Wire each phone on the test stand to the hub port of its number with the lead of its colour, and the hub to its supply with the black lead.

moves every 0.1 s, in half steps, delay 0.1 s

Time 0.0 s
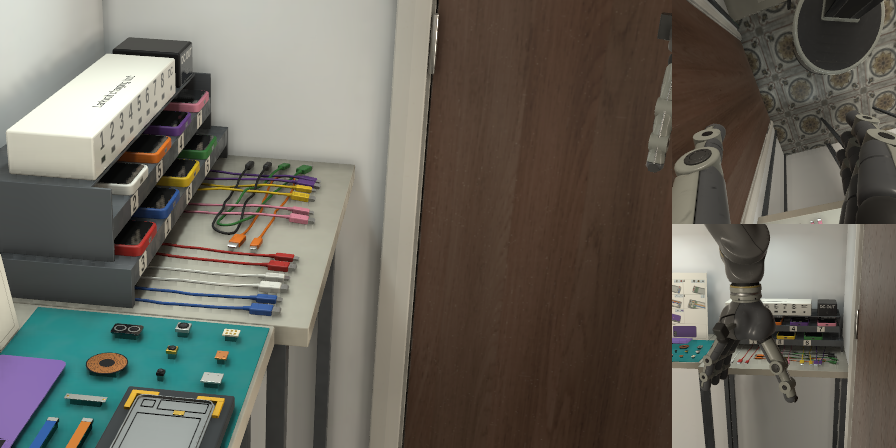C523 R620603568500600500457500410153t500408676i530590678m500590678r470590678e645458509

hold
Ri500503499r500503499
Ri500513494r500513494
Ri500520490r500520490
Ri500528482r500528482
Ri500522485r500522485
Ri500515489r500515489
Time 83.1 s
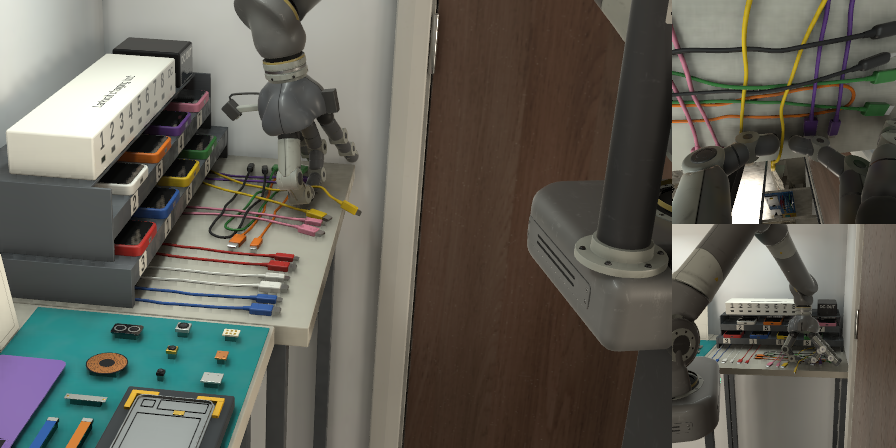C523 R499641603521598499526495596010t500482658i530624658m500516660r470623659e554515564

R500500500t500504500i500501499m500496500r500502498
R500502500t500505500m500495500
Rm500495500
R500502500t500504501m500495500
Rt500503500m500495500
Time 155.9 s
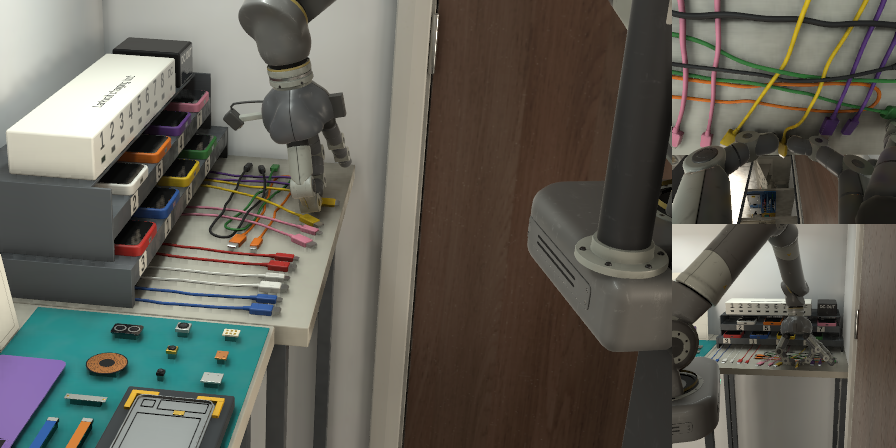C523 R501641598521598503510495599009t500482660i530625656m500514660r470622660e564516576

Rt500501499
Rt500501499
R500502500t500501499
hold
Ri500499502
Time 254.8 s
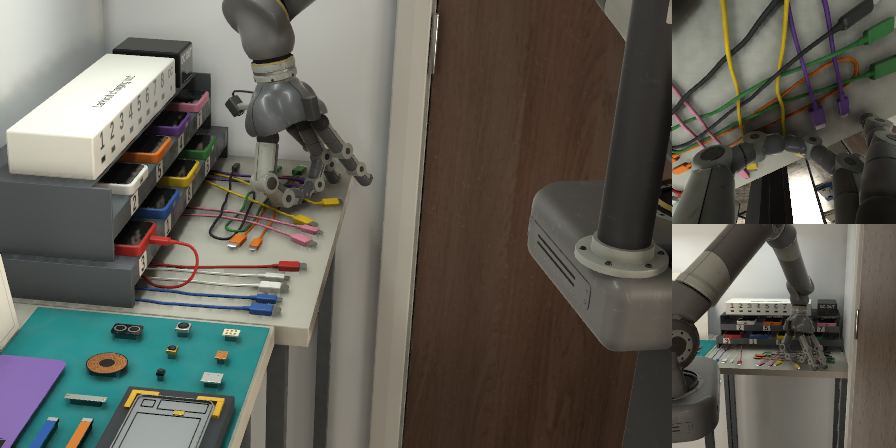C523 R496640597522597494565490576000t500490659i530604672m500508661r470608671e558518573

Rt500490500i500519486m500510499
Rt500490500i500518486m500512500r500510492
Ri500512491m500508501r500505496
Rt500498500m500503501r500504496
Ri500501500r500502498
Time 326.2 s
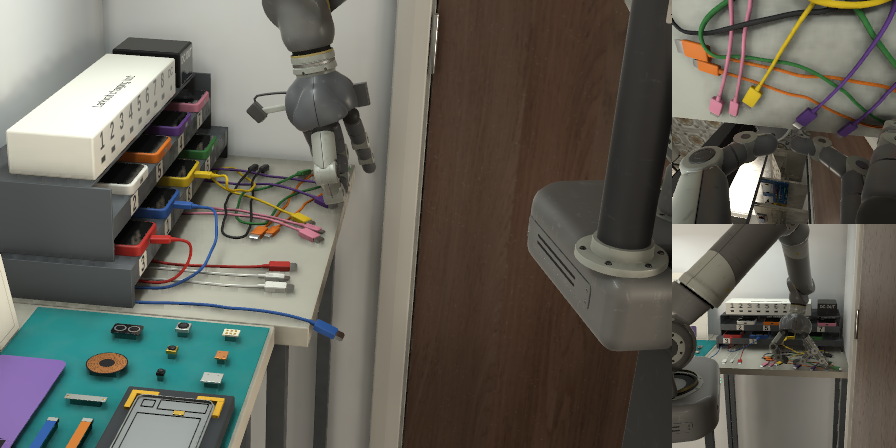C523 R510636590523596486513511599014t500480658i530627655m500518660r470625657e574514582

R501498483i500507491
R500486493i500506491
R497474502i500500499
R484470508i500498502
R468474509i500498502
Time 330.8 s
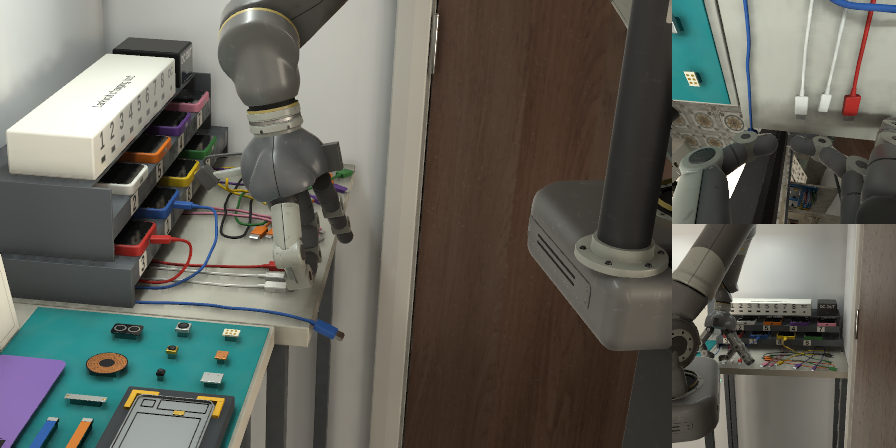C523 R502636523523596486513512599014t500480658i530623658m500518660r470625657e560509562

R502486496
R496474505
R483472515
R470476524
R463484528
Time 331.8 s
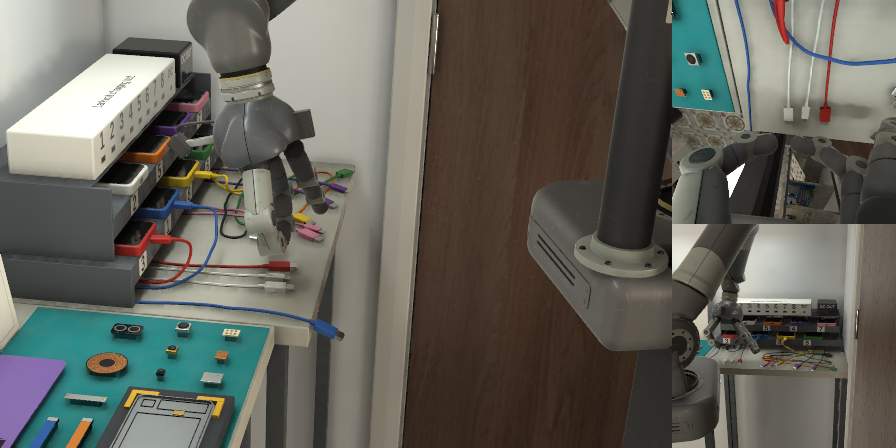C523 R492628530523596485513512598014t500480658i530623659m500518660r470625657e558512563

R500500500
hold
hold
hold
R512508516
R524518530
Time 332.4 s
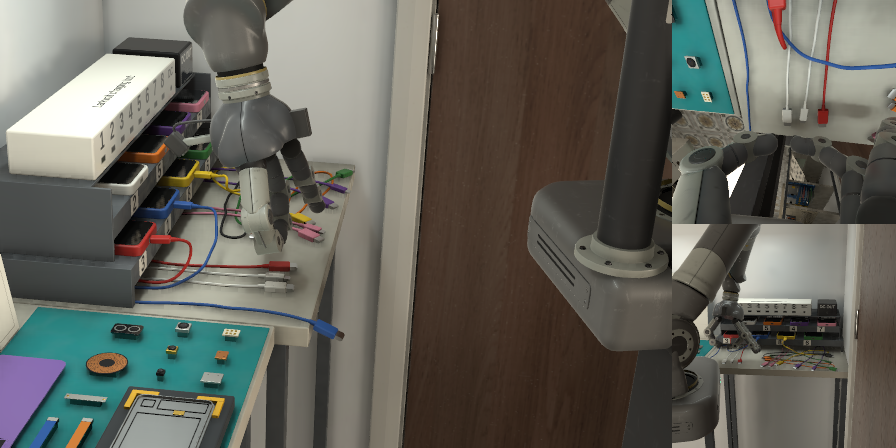C523 R492628530523596486513512598014t500480658i530623659m500518660r470625657e559511564

R528524537
R525528532
R515528517
R506524506
R500514500
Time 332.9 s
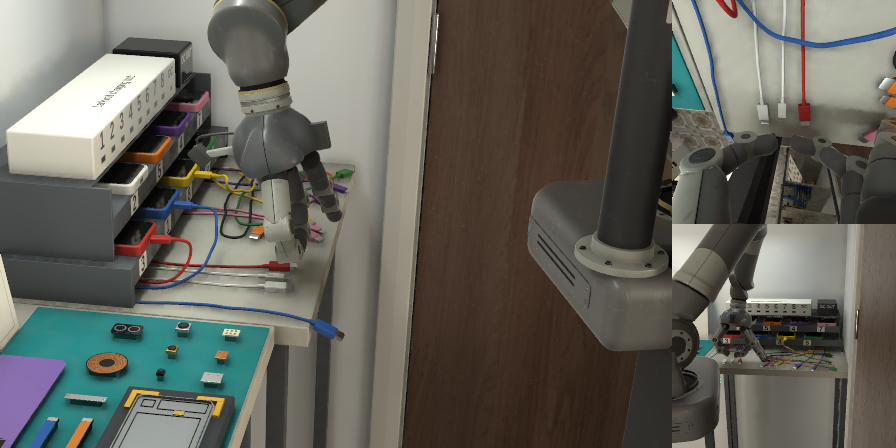C523 R497635538523596485513512598014t500480658i530623659m500518660r470625657e560512567

R501504502
R503500508
R503500517
R504500521
R503498524
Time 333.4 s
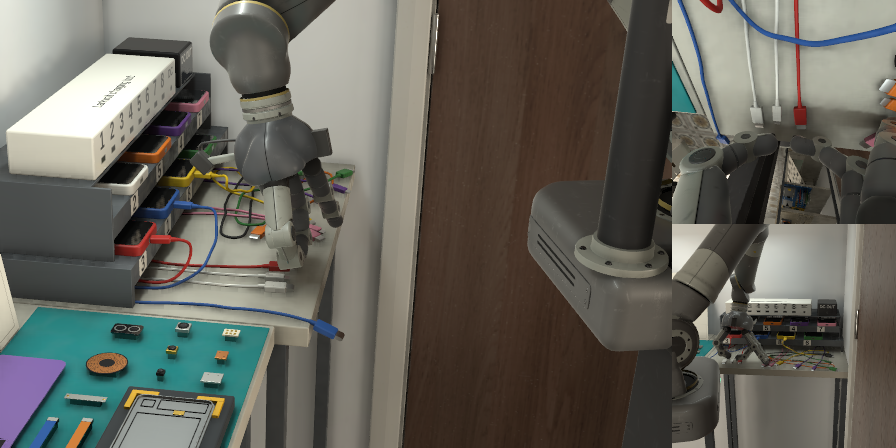C523 R498637540523596486513512598014t500480658i530623659m500518660r470625657e561513568

R503498519i500503497
R502498515
R501488506
R498476497
R490472488
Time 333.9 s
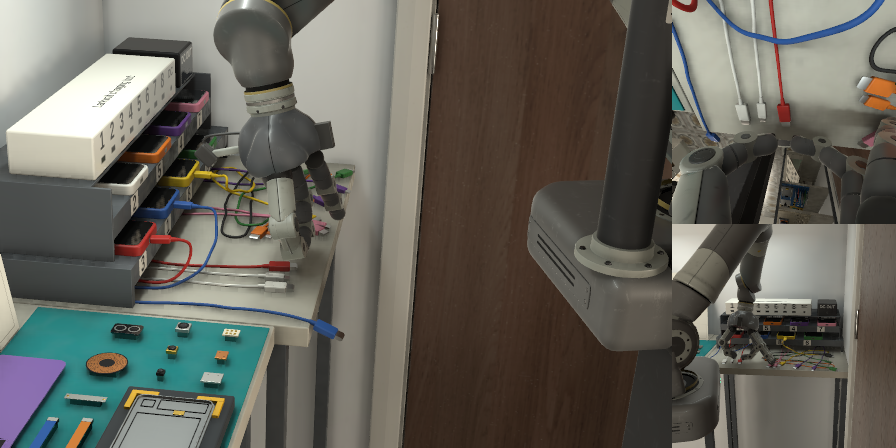C523 R498635544523596485513512598014t500480658i530623659m500518660r470625657e563511568

R482476483
R480484484e492504498
R484490486
R490496492
hold
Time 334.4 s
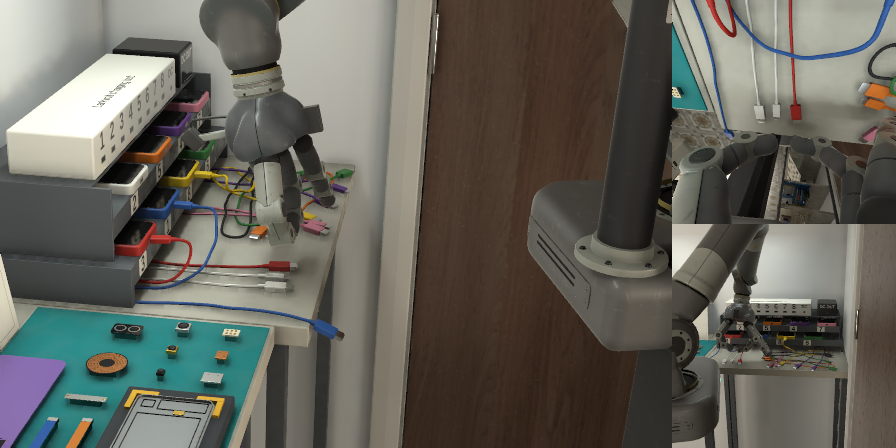C523 R494630540523596486513512598014t500480658i530623659m500518660r470625657e561512567

hold
hold
hold
hold
R494506513
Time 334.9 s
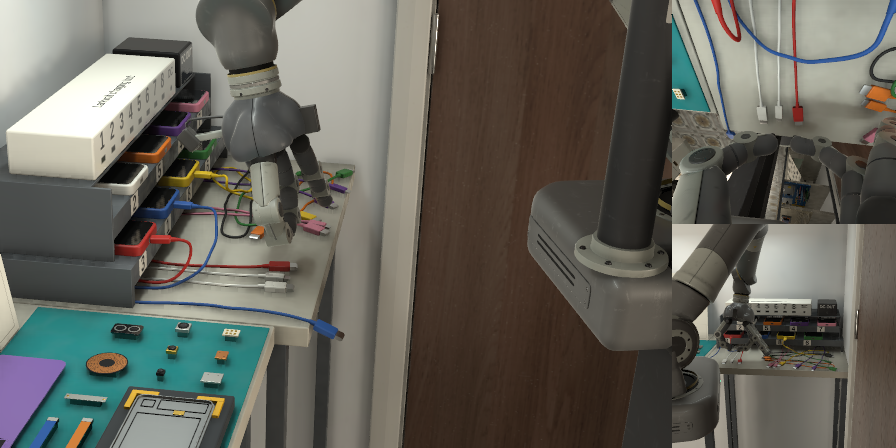C523 R494630540523596486513512598014t500480658i530623659m500518660r470625657e561512567

R490512525
R492520524
R495524518
R496522509
R499518503
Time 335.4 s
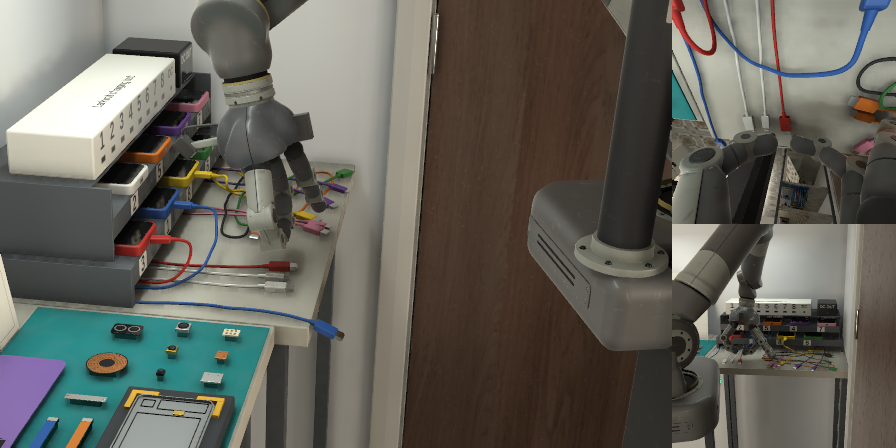C523 R492635545523596485513512598014t500480658i530623659m500518660r470625657e558515570

hold
R502502499
R505500490
R511500479
R516500469
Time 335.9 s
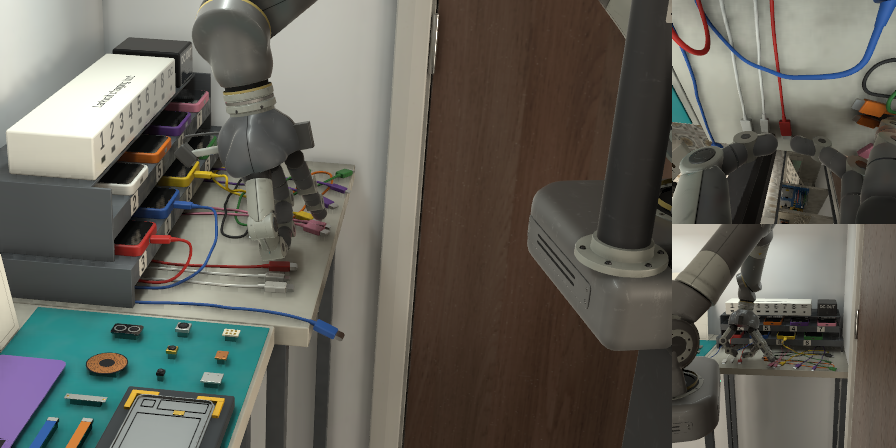C523 R493636543523596486513512598014t500480658i530623659m500518660r470625657e558515569

R519500462i500504496
R521500458
R520500457i500504496e505492492
R519500459i500504495
R516500466i500503497
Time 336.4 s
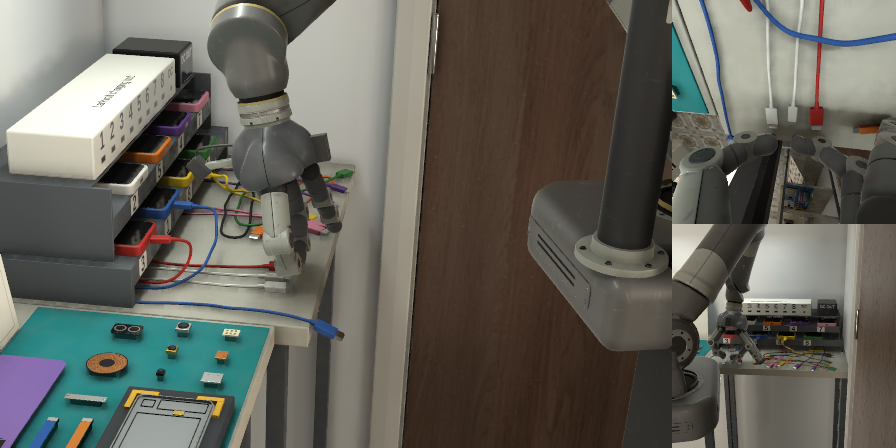C523 R498637532523596486513511599014t500480658i530624658m500518660r470625657e559512566

R512500471i500503497
R511498479i500503496
R504484495
R498468508i500499500
R495468527i500502497
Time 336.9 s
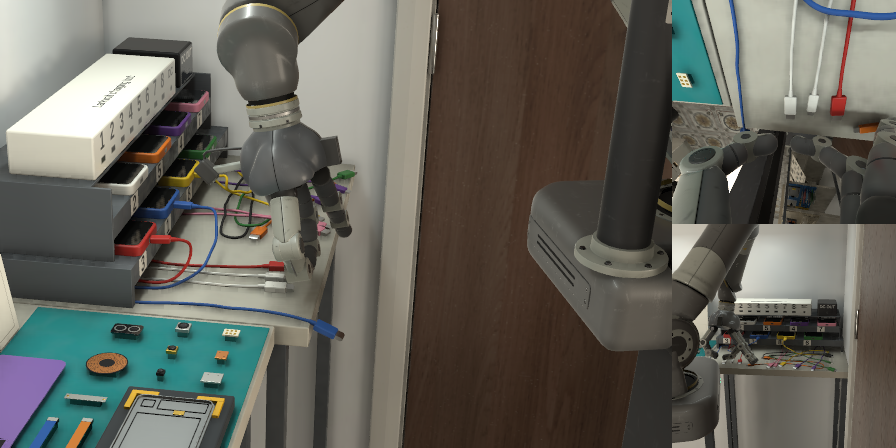C523 R500633528523596486513512599014t500480658i530622660m500518660r470625657e561509564

R492476540i500503497
R492484540i500503497
R496490531
R499494517
Ri500506494
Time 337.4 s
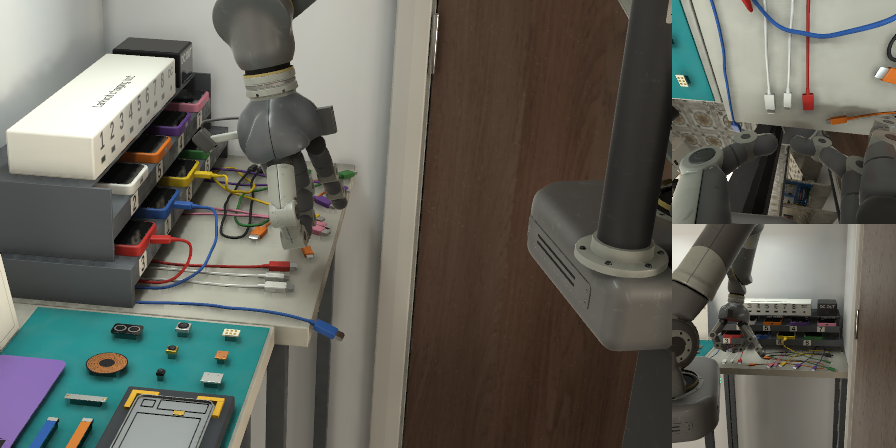C523 R498629537523596485513512598014t500480658i530618663m500518660r470625657e564508565

hold
Ri500507494
hold
R500500500i500503497
Ri500503497
hold
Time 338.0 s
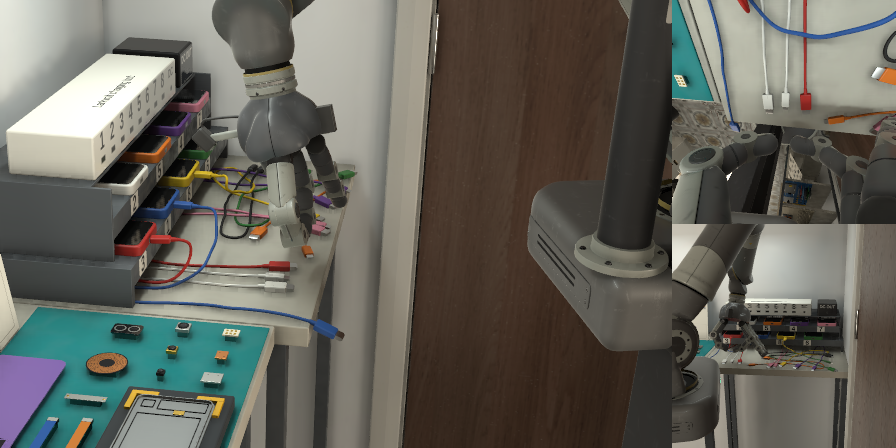C523 R498629537523596486513512598014t500480658i530622660m500518660r470625657e564508565

Ri500505496
hold
R498500501
R489506512i500501499
R475514525
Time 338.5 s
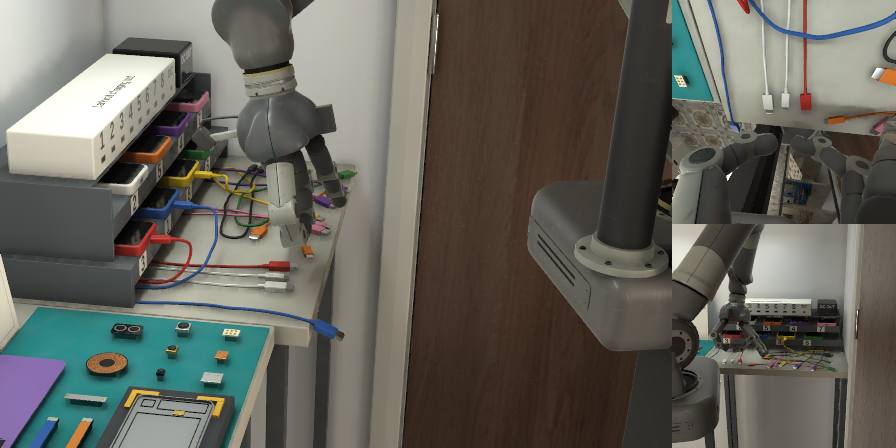C523 R498629537523596486513512598014t500480658i530625657m500518660r470625657e563509566

R469522529
R472526527e475532520
R483526518
R494522506
R498512501
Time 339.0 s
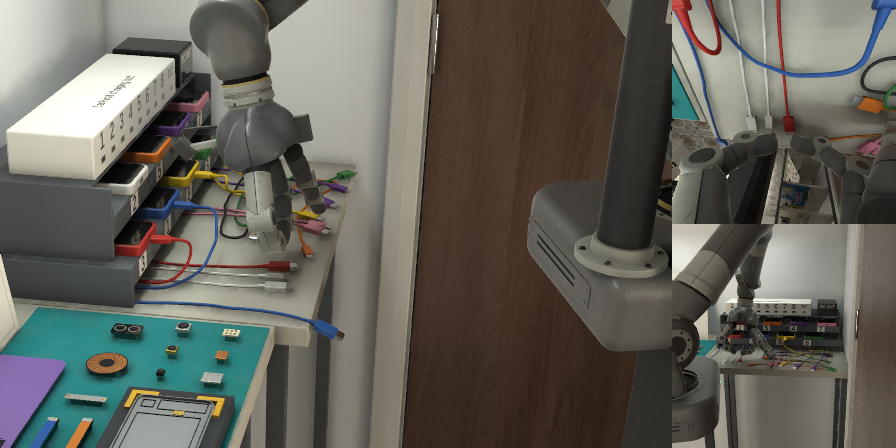C523 R492635544523596485513512598014t500480658i530625657m500518660r470625657e557516570

R499504498
R496500490
R490500480
R485500472
R483500468
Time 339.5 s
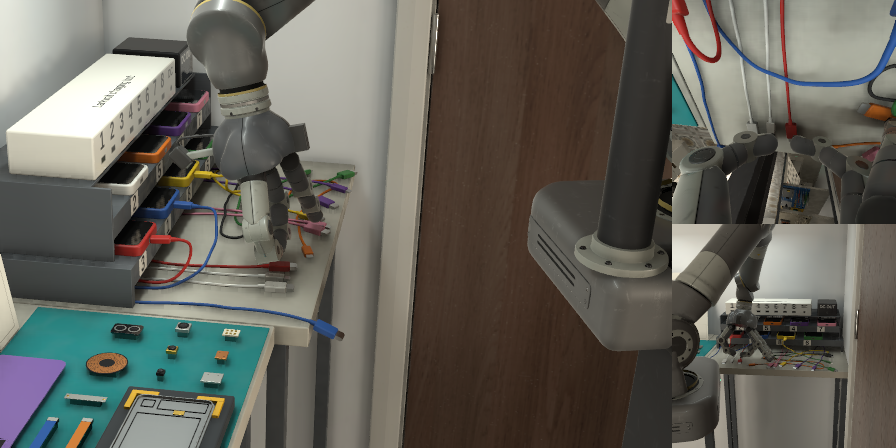C523 R490636541523596486513512598014t500480658i530625656m500518660r470625657e555517568

R484500467
R485500469
R486500474
R487498480i500499501
R495486492
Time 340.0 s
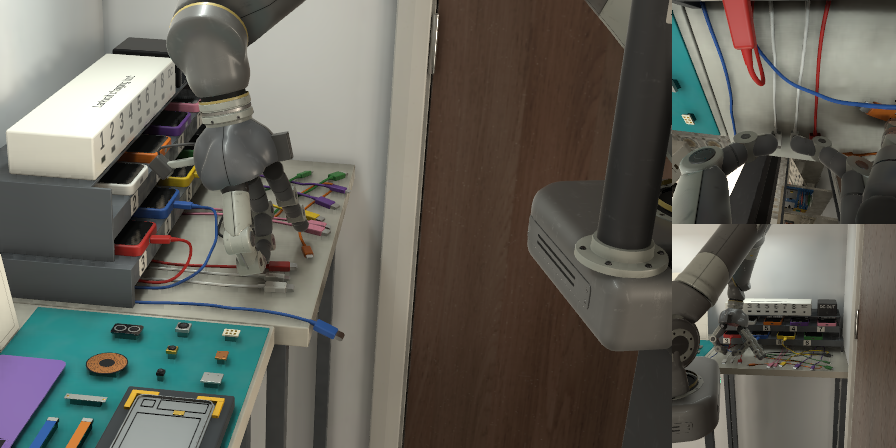C523 R486636533523596486513511598014t500480658i530625656m500518660r470625657e551518565

R502472503
R510472512
R516484514
R511494510
hold
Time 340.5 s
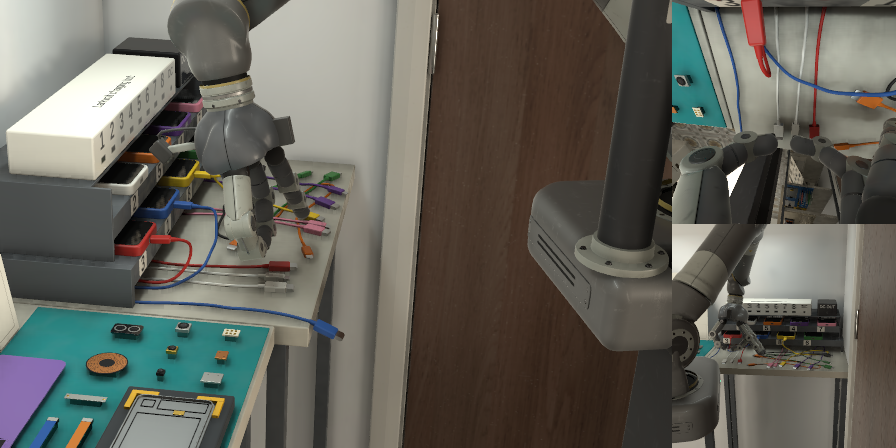C523 R487631534523596486513512598014t500480658i530624657m500518660r470625657e555515565

hold
hold
hold
hold
R502500503
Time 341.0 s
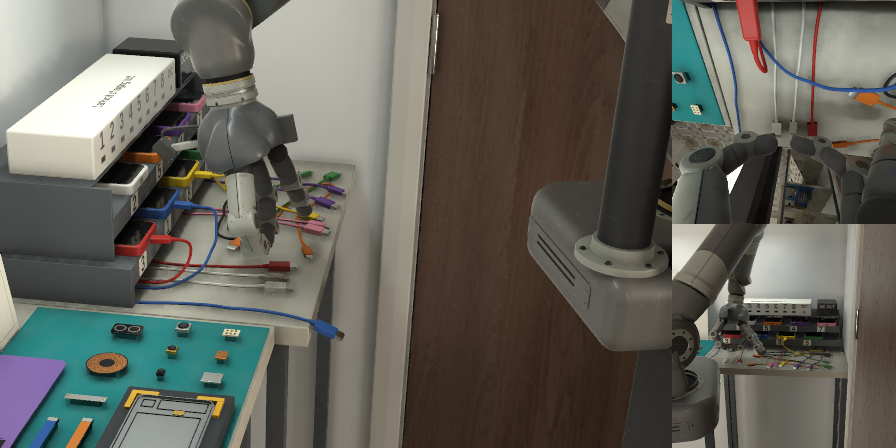C523 R487631534523596486513512598014t500480658i530624657m500518660r470625657e555515565

R507500519e509500514
R513500539e517498520
R520500558e524496523
R525500569
R527502577
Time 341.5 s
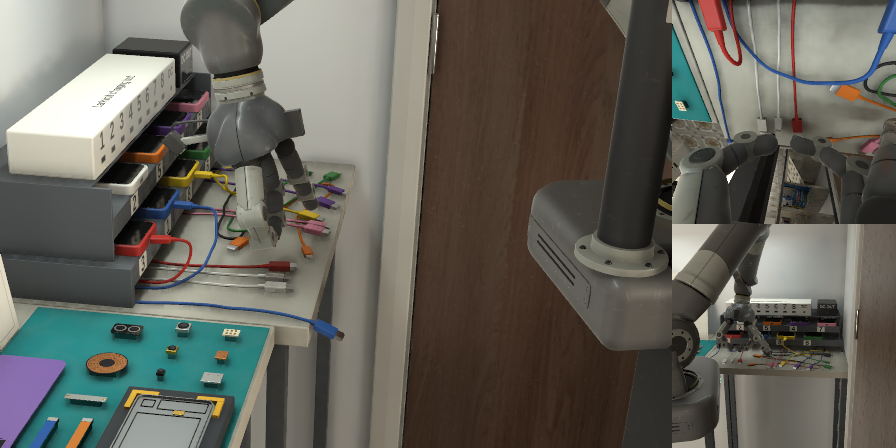C523 R490631544523596486513512598014t500480658i530624657m500518660r470625657e560514570

R529502581
R528502582
R528500582
R529500583
R529502581e526504526
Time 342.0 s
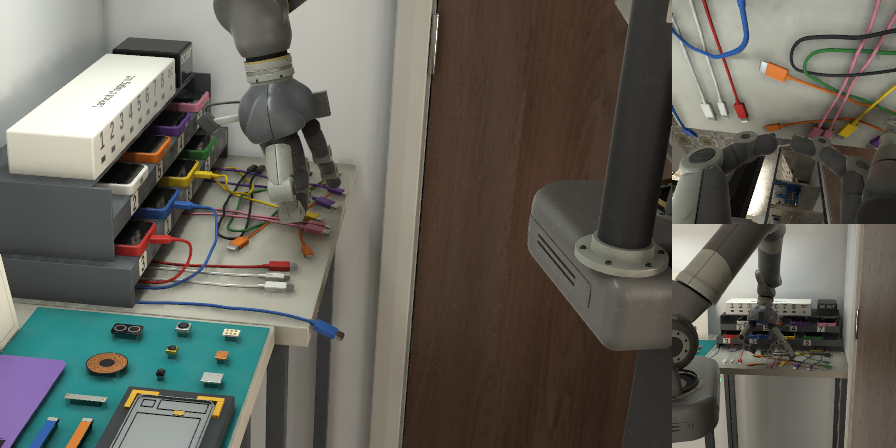C523 R498632567522596485513512598014t500480658i530624657m500518660r470625657e567513576

R528502579e526508526
R525502574e521508522
R521506560
R517512546
R509518525
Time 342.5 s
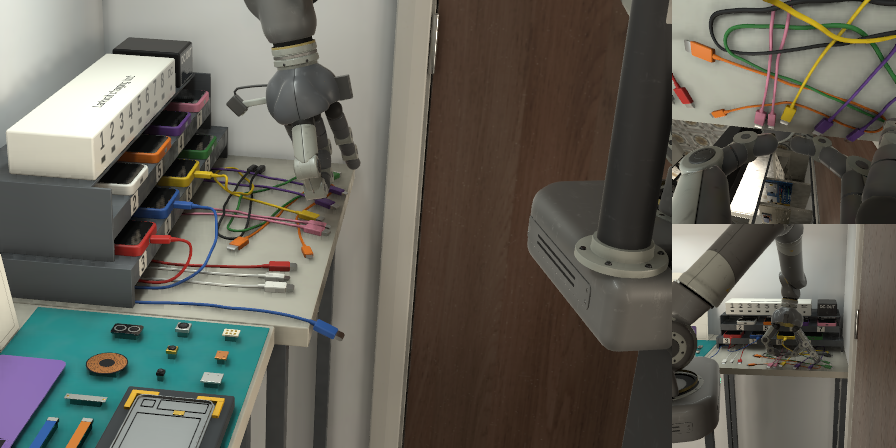C523 R505633586523596485513512598014t500480658i530624657m500518660r470625657e572515582

R503520508
R500512500
R501504502
R509500506
R515500512
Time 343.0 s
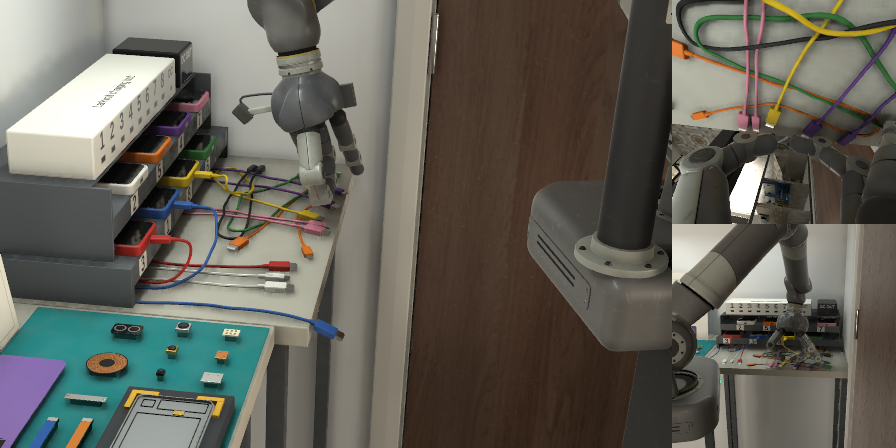C523 R505636589523596486513512598014t500480658i530624657m500518660r470625657e572517583

R518500514
R520500516
R517500515i500500499
R513496513i500501499
R499482503
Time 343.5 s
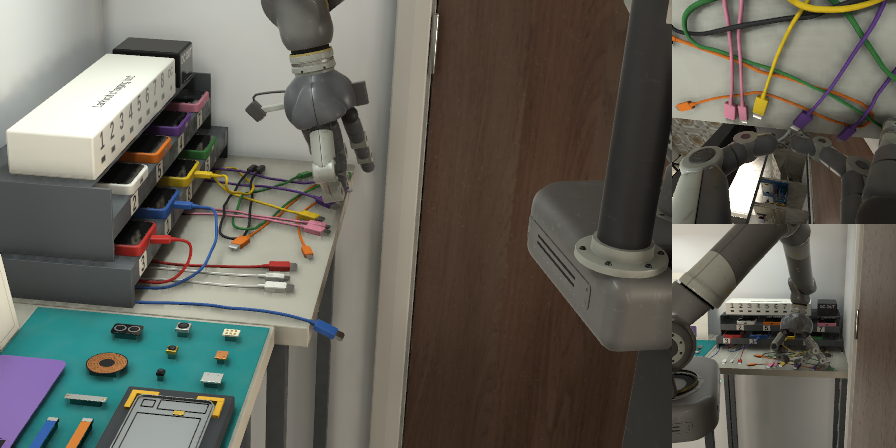C523 R510636593523596486513512598014t500480658i530623658m500518660r470625657e575515584

R481468496i500501499
R454476491
R433496490
R431510491
R444514493e460534508
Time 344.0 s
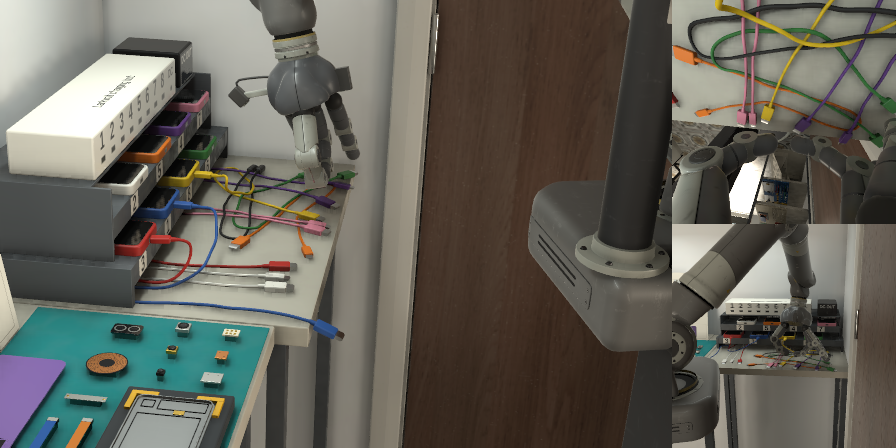C523 R499632591523596486513512598014t500480658i530624657m500518660r470625657e567519582

R472518496
R493522500
R499514498
R502504499
R511500495
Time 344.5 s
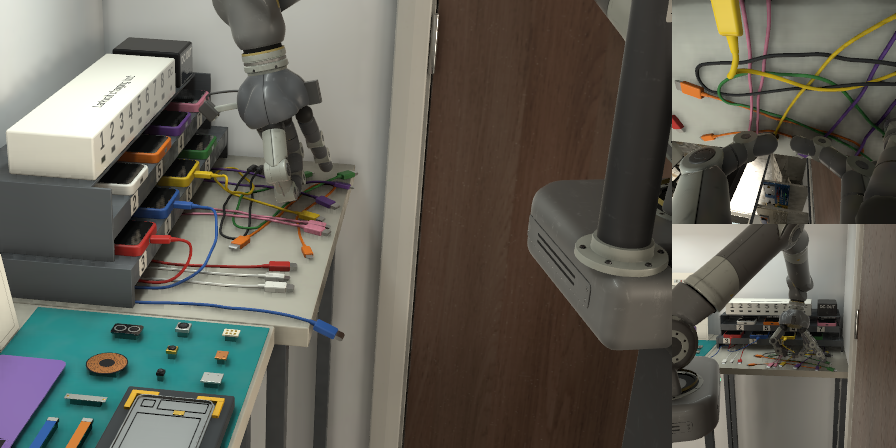C523 R493636590523596486513512598014t500480658i530625657m500518660r470625657e563523584

R522500491
R529498486
R533498484
R529498486
R521498489
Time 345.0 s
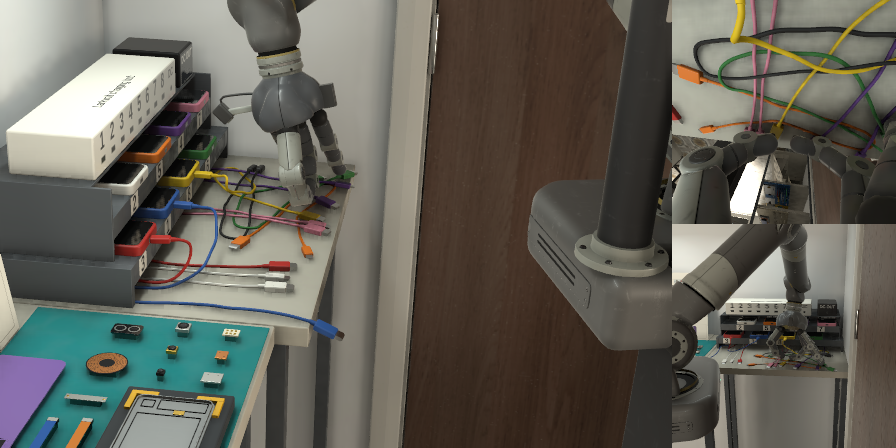C523 R500636588523596486513511599014t500480658i530625657m500518660r470625657e569518583

R510486496
R500472507500494500500
R500474526504472502500
R504482545509448504500
R510488557512428504500e514490496
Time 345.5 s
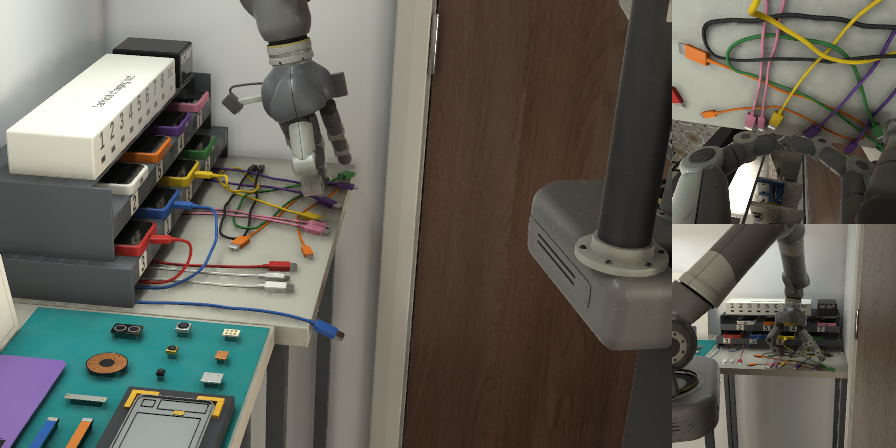C523 R502632591523597491498509600014t500480658i530625657m500518660r470625657e571515580

R514492567511418507500
R515494569511416510500
R513494563511424510500
R508496535507454507500
R503498512
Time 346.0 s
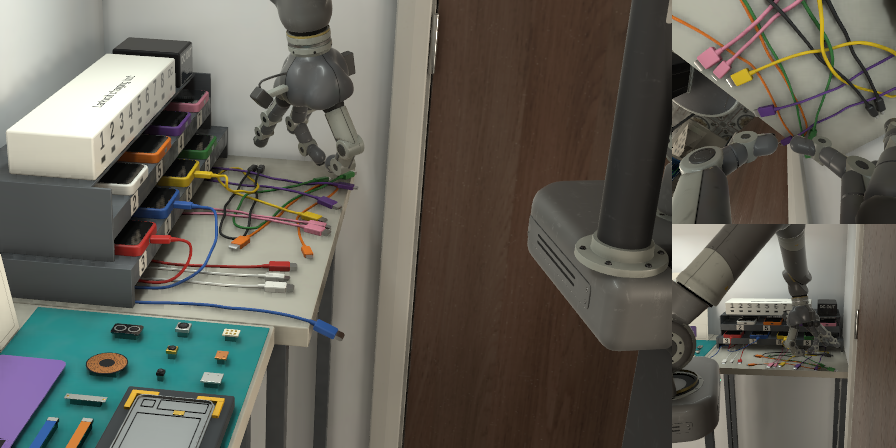C523 R505630608513598515432498573014t500480658i530625657m500518660r470625657e579510581

hold
hold
R504498518502478503500
R509496537503454508500
R512496538503454508500e542496514
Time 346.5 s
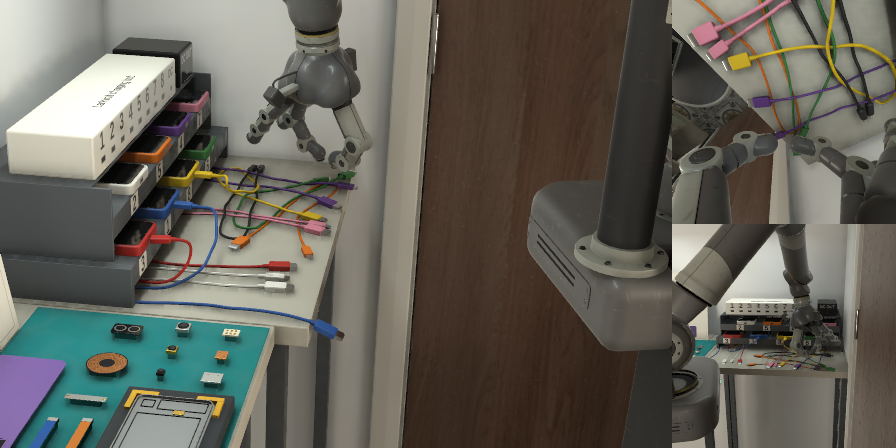C523 R505630612508598518422495563014t500480658i530625657m500518660r470625657e583509581

R508498528501466506500
R502500515
R501500506501496502500
R500498500
R500498500500500500500
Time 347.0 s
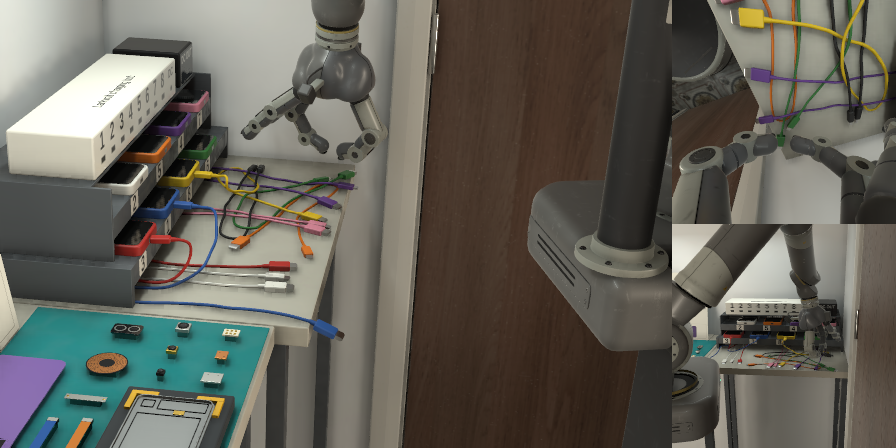C523 R506629617500598520411491545014t500480658i530625657m500518660r470625657e588509583

hold
R500500500
hold
hold
R504502483500520496500
R509504466497542492500
